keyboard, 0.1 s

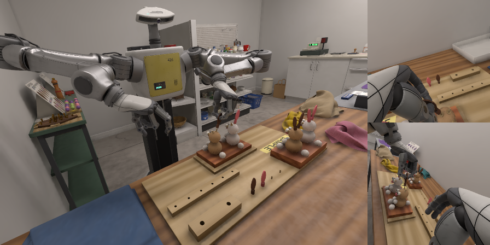R -115 236 510, 22 97 14, 96 -18 -21, 67, tips 12 9 134, 26 92 135, 7 92 135, -11 44 71. L 115 260 613, -28 93 -25, -61 4 80, 0, tips 18 -43 122, 19 -59 124, 7 -48 70, -11 -46 62. Base. Camera 441, -4 39 92, 100 9 0

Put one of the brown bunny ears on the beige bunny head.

L> f2
